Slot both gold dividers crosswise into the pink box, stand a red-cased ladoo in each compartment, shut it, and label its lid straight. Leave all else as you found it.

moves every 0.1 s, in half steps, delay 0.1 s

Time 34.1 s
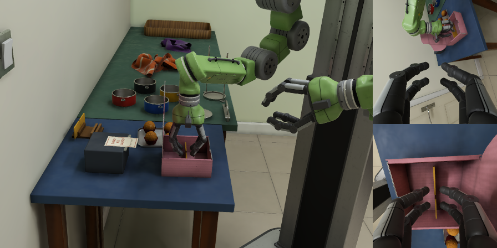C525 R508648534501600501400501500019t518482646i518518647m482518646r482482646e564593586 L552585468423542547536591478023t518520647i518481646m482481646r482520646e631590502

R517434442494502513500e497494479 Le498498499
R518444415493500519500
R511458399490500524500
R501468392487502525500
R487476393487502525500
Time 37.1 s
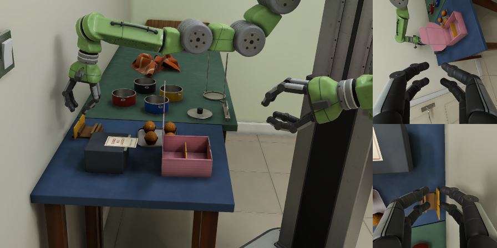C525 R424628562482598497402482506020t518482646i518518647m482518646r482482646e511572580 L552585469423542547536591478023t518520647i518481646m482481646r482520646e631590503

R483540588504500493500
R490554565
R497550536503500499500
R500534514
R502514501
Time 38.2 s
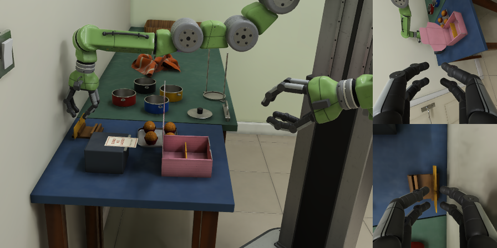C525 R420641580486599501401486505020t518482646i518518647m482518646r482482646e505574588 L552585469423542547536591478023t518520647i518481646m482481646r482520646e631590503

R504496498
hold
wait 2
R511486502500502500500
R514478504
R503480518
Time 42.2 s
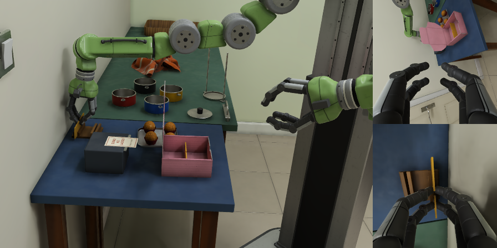C525 R418649583486599500401486505000t518492646i518506646m482508646r482494646e504575590 L552585469423542547536591478023t518520647i518481646m482481646r482520646e631590503

hold
R504486500m500478488 L500492504502504504500t500498500i500502500m500502500r500498500
R506470501500498500500 L495484508506508509500t500494498i500507498m500507498r500493498
R509448496493492503500e516510505 L483470520512514515500t500498500i500502500m500502500r500498500e495496492
R516430489486484508500e528518512 L470458533515520521500i500499500m500499500e483498482
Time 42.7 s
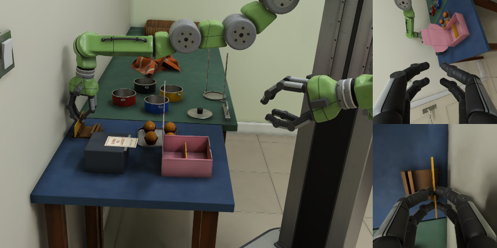C525 R419646583486599500401486505000t518493646i518506646m482508646r482494646e504575590 L551584470423539550533592479019t518518646i518482646m482482646r482518646e631590502

R534422476476474511500e544526516 L461446544519524526500t500502501i500497501m500497501r500502501e474502477
R547422463471468513500 L457440546522526528500
R557430453470464514500 L458440545524524526500
R563434448470464514500 L464444539523520524500
R568440444468464513500 L476458527517514518500
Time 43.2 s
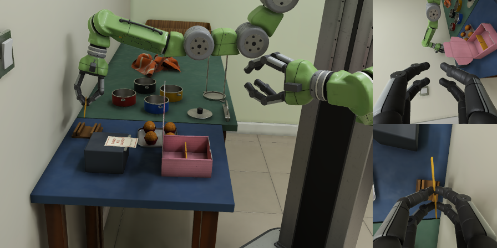C525 R427628576478595477404474486000t518493646i518506646m482508646r482494646e517582593 L541569481430512571509599492020t518518647i518482646m482482646r482517646e624589497

R568442444468464513500 L487474518510508511500
R569446442469466511500 L496488510504504505500
R571446443471466513500 L501494503
R572448441471464513500 L503498499
R574450442469464511500
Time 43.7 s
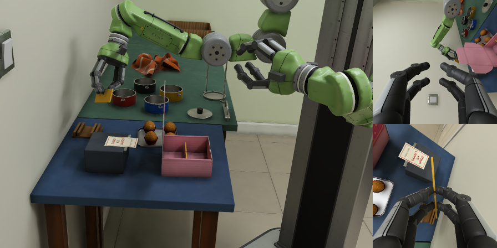C525 R444613560478582447416456468000t518493646i518506646m482508646r482494646e531586595 L537563486435500576500600500020t518518647i518482646m482482646r482517646e621589496

R574452442469464511500
R574452442469464511500
R574452442468464513500e527514498
R574452445467464512500e525514497
R576454446468464510500e521512497
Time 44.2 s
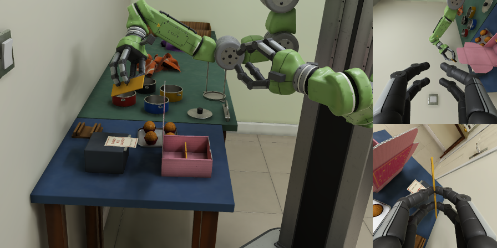C525 R463599544489562422435437458000t518493646i518506646m482508646r482494646e541589595 L537563485435500576500600500020t518518647i518482646m482482646r482517646e621589496

R574452445469464511500 Le502492501
R576454446468464513500
R575454448467464512500
R577456449465464511500r500522488
R575454448464464513500
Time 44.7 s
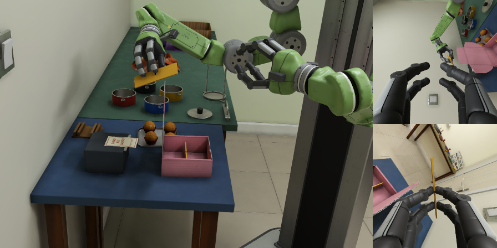C525 R482587529510539408456419461000t518493646i518506646m482508646r482494646e548591593 L537563485435500576500600500020t518518647i518482646m482482646r482517646e621589496

R575456448465464514500
R576456451465464514500
R576456451464464513500
R576458451464466513500
R576460451464466513500
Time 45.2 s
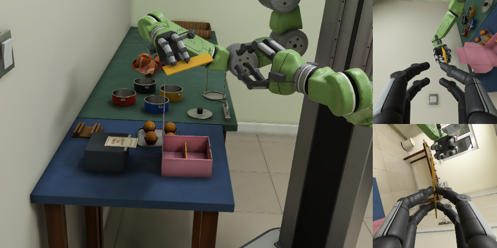C525 R502575515536513408478405478000t518493646i518506646m482508646r482494646e550593590 L537563485435500576500600500020t518518647i518482646m482482646r482517646e621589496

R576460451464466513500
R570464452467470512500
R563468457472474511500
R546478468481482507500
R529486480490490505500
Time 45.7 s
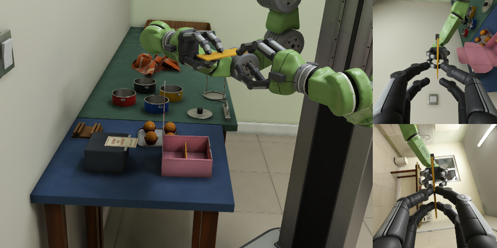C525 R519565504559494419491400501000t518493646i518506646m482508646r482494646e549595583 L537563485435500576500600500020t518518647i518482646m482482646r482517646e621589496

R514494492
R506498499497498501500
hold
R501498503
hold
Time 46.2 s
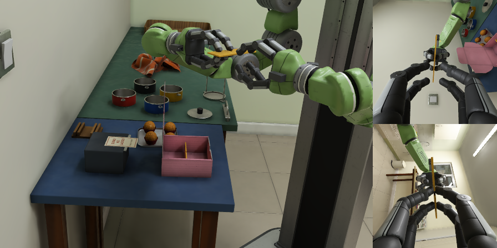C525 R525563500564490424494401508000t518493646i518506646m482508646r482494646e549595581 L537563485435500576500600500020t518518647i518482646m482482646r482517646e621589496

L501498510497500501500
L499498521496500502500
L496496533492500502500
Rm500477487 L493496541490502501500
L490496539
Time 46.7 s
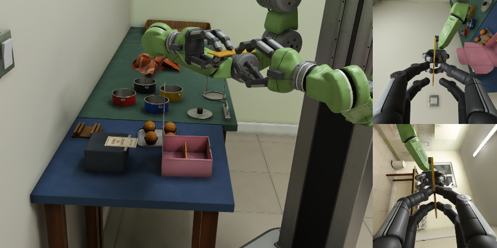C525 R525563500564490424494401508000t518493646i518506646m482508646r482494646e549594582 L536563489435502576499600497020t518518647i518482646m482482646r482517646e622589498

R502500501 L486498529497500501500
L488500519
L494500510
L499500506
hold
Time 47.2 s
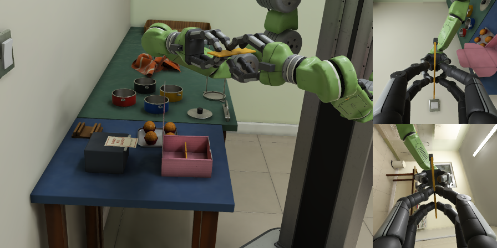C525 R525563500564490424494401508000t518493646i518506646m482508646r482494646e549595581 L533563495436504576499600494020t518518647i518482646m482482646r482517646e621590500

hold
hold
L502498501t500495500i500504500m500504500r500496500
hold
Lt500495500i500504500m500504500r500496500
Lt500495500i500504500m500504500r500496500
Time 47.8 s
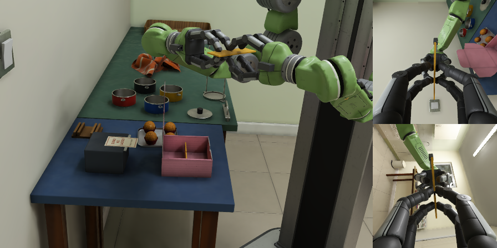C525 R525563500564490424494401508000t518493646i518506646m482508646r482494646e549595582 L533563496436504576499600494013t518514647i518485646m482485646r482514646e621590500

Lt500495500i500504500m500504500r500496500
Lt500495500i500504500m500504500r500496500
Lt500495500i500504500m500504500r500496500
Lt500495500i500504500m500504500r500496500
Lt500499500i500505500m500505500r500496500
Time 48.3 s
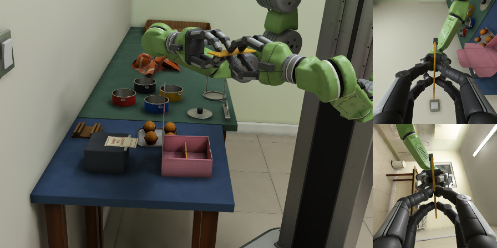C525 R525563500564490424494401508000t518493646i518506646m482507646r482494646e549595582 L533563496436504576499600494001t518507647i518490647m482490646r482509646e621590500

Li500499500m500501500r500495500
Lt500490495i500512495m500511495r500489495
Lt500481490i500523487m500522487r500479487
Lt500476486i500531480m500531480r500471480
Rt500508496i500488494m500488494r500511495 Lt500478487m500530481r500472482
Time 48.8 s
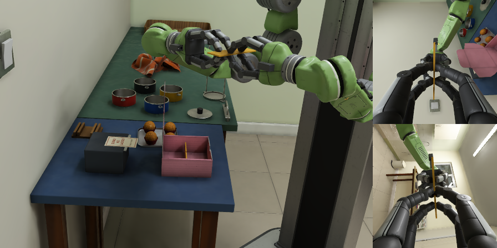C525 R525563500564490424494401508000t518493646i518506646m482507646r482494646e549595581 L533563496436504576499600494000t518505646i518492646m482492646r482505646e621590500

Rt500499500i500499500m500499500r500501500 Li500530481r500473483
Ri500501500m500501500r500499500 Li500530482m500529482
Rt500499500i500501500m500502500r500499500
Rt500498499i500502499m500502499r500499499
Ri500502499m500502499r500498499
Rt500494500i500508499m500506500r500492499
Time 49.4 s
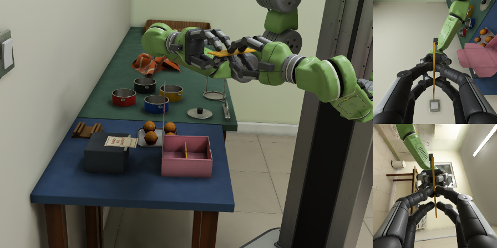C525 R525563500564490424494401508002t518491646i518508647m482510646r482492647e549595581 L533563496436504576499600494000t518505646i518492646m482493646r482505645e621590500

Ri500507500r500493500
Rt500496501m500504501r500494501
hold
hold
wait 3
R501500503
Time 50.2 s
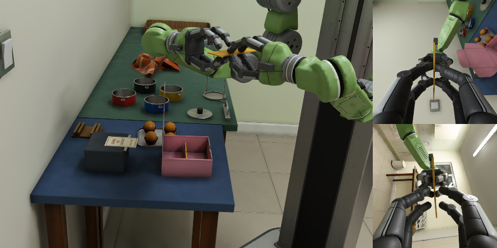C525 R525563500564490424494401508015t518484646i518516646m482516646r482484647e549595582 L533563496436504576499600494000t518505646i518492646m482493646r482505645e621590500

hold
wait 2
R495500511t500494500i500506500m500506500r500494500
R485502521501500503500t500488500i500511500m500511500r500488500 L504498500499502502500
R465502530501494513500t500488500i500512500m500512500r500488500 L510498492
R446506530500490526500t500492500m500509500r500491500 L518500483498502499500
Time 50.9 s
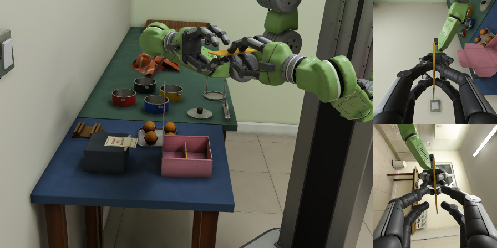C525 R523563502564490424494400508025t518479647i518520646m482520647r482480647e548594582 L533563496436504577498600494000t518505646i518492646m482493646r482505645e621590500

R429510512495490542500 L526514469489504495500
R418516489492492554500 L532532464477506495500
R412520475493496560500 L524558477465510495500
R413526474495502561500 L511580502458512492500
R416530476493508560500 L497586527454514490500
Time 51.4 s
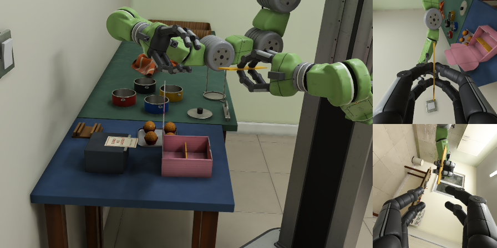C525 R504568503569513429531406512041t518471647i518529646m482529647r482471647e528584576 L539570489440517578501598479000t518505646i518492646m482493646r482505645e621588496

R418534480495510558500 L490584543455512489500
R420540485497514557500 L484580552455512489500
R423544492498518556500 L479574556456512487500
R426550498501522555500 L473570559457510485500
R430554503503522552500 L468566563458510483500
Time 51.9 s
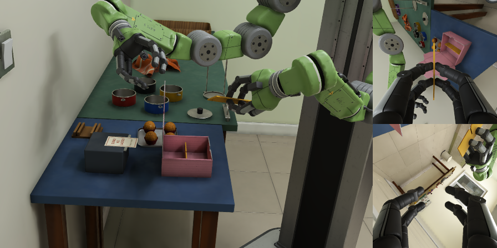C525 R479580498545544423577437509042t518471647i518529646m482529647r482471647e518580573 L535595500453556568505579439000t518505646i518492646m482493646r482505645e619592502

R435560514507522549500 L464562565458510481500
R439566526510522549500 L461556566459510479500
R445572539514520546500 L457554565461510480500
R453574549516516543500 L454554566461510480500
R464576562519510538500 L451552564462510478500
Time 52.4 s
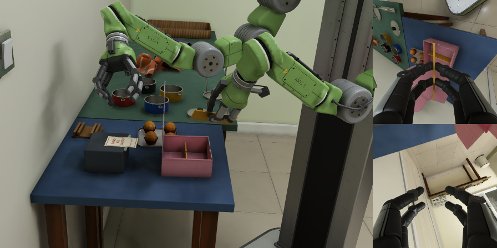C525 R462595503512561422595471492042t518471647i518529646m482529647r482471647e521589576 L526610515469582548509553416000t518505646i518492646m482493646r482505645e610594509

R476576572522504533500 L449550560462510478500
R487572581525498528500 L447552559462510478500
R496568585527490524500 L447554554462512478500
R508562590529482521500 L456554543462512481500
R516558592530476516500 L467552531466510486500
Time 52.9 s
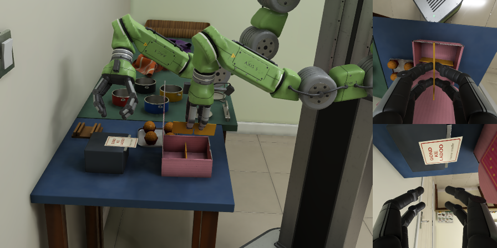C525 R456617525492578438600503491042t518471647i518529646m482529647r482471647e528599582 L512627532494599515505515401000t518504646i518492646m482493646r482505645e591590520

R525552591530470512500 L482540517478506491500
R533546591532466508500 L496526507487504494500
R539540588533462507500 L503514499
R545536587535458505500
R550534583533456504500
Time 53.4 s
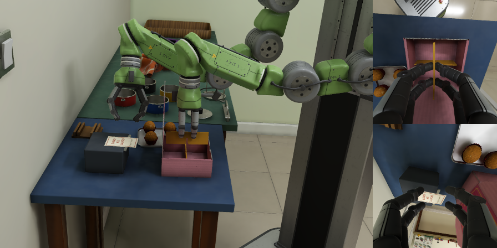C525 R463630550499592460597511522042t518471647i518529646m482529647r482471647e533603588 L508635535501600500501500400000t518504646i518492646m482493646r482505645e583588527

R555532579532454501500
R555536567529456499500
R551540551525464497500
R536538529515478498500e529494502 Le498502499
R517530511507490500500e514500500
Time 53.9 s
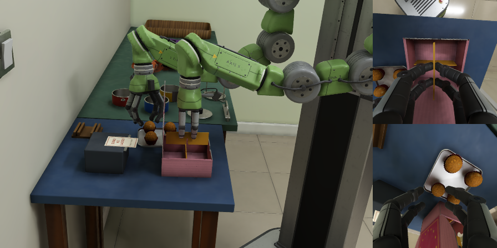C525 R475640568508598484584502555042t518471647i518529646m482529647r482471647e543603590 L508635535501600500501500400000t518504646i518492646m482493646r482505645e583588526

R504518500e501502498
hold
R503498499500500500500
hold
Li500531481r500474484
hold
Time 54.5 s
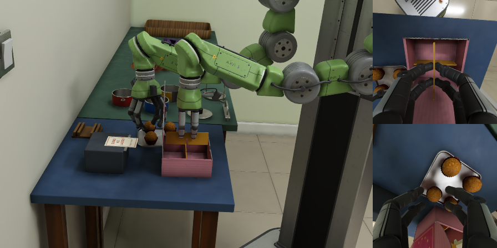C525 R477644569509599487581500559042t518471647i518529646m482529647r482471647e545603590 L508635534501600500501500400000t518504646i518492646m482493646r482505645e583589526

R501496498 L504498498
hold
hold
hold
L503504499
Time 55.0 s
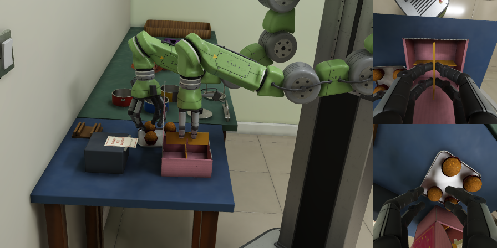C525 R477644569509599487581500559042t518471647i518529646m482529647r482471647e545603590 L508635534501600500501500400000t518505646i518492646m482493646r482505645e583589526

R504498500 L502510497499502502500
L502518497
L502522497501502498500
L502522497501502498500
L501520498
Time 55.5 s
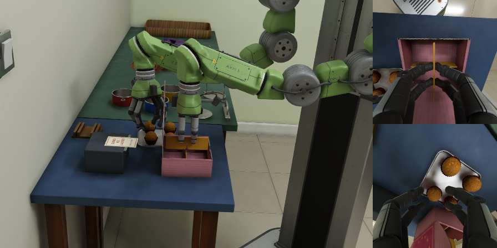C525 R477644569509599487581500559042t518471647i518529646m482529647r482471647e545603590 L508639533502600500500500400000t518505646i518492646m482493646r482505645e583590526

L503520499
L503520499
L503522499
L503524499
L503524499
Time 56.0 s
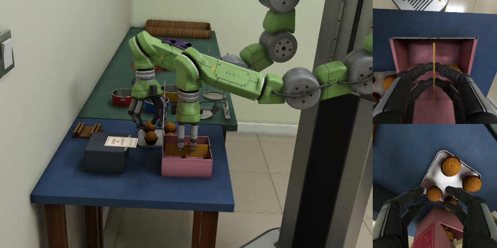C525 R477644569509599487581500559042t518471647i518529646m482529647r482471647e545603590 L508645533501600500500500400000t518505646i518492646m482493646r482505645e583592526

L504524500
L504522500
L503520499
L503514499
L503508499
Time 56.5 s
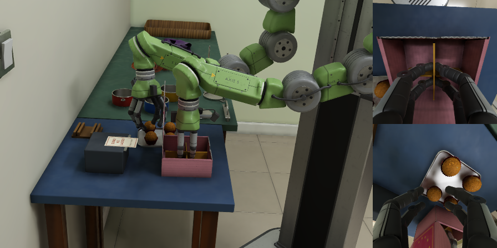C525 R477644569509599487581500559042t518471647i518529646m482529647r482471647e545603590 L508651533501600500500500400000t518504646i518492646m482493645r482505645e584595526

hold
hold
hold
R498508499 L504502500t500489495i500517492m500516493r500486493
R497520498 L504500500t500501500i500501500m500501500r500499500
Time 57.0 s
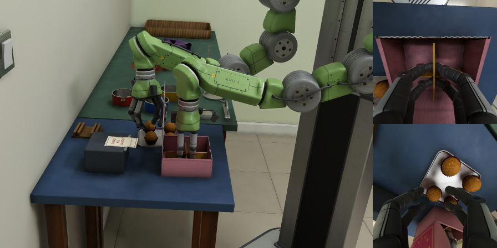C525 R477644569509599487581500559042t518471647i518529646m482529647r482471647e545603590 L508651533501600500500500400000t518504646i518492646m482493645r482505645e584595526

R498530499e498510499 Li500499500m500499500r500501500
R500534500e501510498 Lt500501500i500499500m500499500r500501500
R502528501e503508499 Lt500501499i500498499m500498499r500501499
R503518499 Lt500502500i500498500m500498500r500502500
Lt500511500i500491500m500490500r500510500
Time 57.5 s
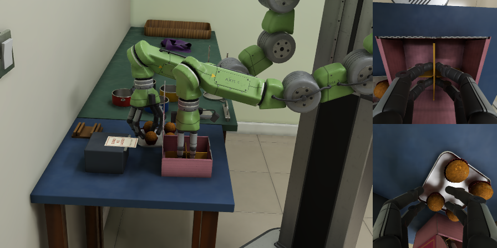C525 R476652569509599487581500559042t518471647i518529646m482529647r482471647e545605590 L508651533501600500500500400001t518507647i518490646m482490646r482508646e584595526

Lt500511500i500491500m500490501r500511501
Lt500508500i500494501m500493501r500508501
Lm500498501
Rm500495500r500505500
Li500501500m500501500
Rm500495500r500505500
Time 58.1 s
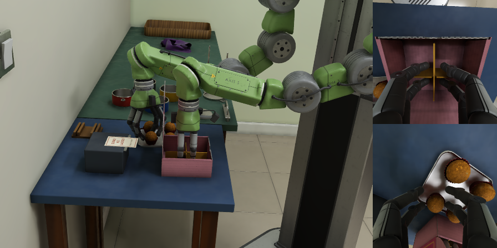C525 R477653569509599487581500559042t518471647i518529646m482529647r482471647e546606590 L508651533501600500500500400021t518518646i518481647m482481647r482518646e584595526

Rm500495500r500506500
hold
Rm500495500r500506499
Rm500494499r500508498
Rm500493498
Rm500492498r500508498
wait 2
R503488502 L503486499
R502474501 L501472498502500501500
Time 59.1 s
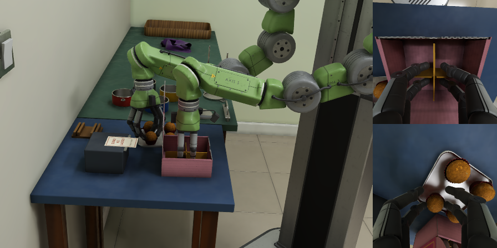C525 R477652569509599487581500559042t518471647i518529646m482526647r482475647e545606590 L508651533501600500500500400020t518518647i518482647m482482647r482518647e584595526

R483454497500506500500 L504452493503504507500
R460440489500514500500 L512438481506508513500
R437434477498520503500 L525436457510512522500
R425438462498522503500 L535442432513516529500
R423442450495522504500 L542454418515518533500
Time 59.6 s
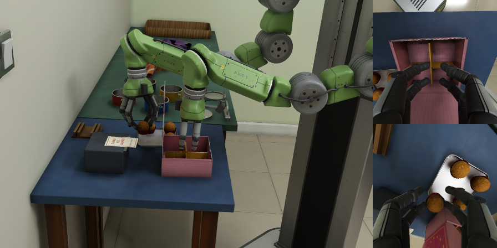C525 R471643568508599486585500553042t518471647i518529646m482526647r482475647e538598589 L509641531494600503496503400020t518518647i518482647m482482647r482518647e590596523

R429442439494524506500 L545460413514520535500
R443442429494526506500 L546466411514520535500
R458444417494526506500 L546468411512518533500
R476446407494528506500 L546472411512518533500
R492448403494528506500 L546472411514520535500
